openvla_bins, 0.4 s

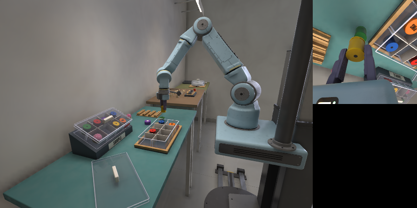R 50 23 936, 3 96 27, 40 23 -89, 32. Camera 375, -3 -96 -27

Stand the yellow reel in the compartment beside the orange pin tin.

136 149 54 128 128 128 96
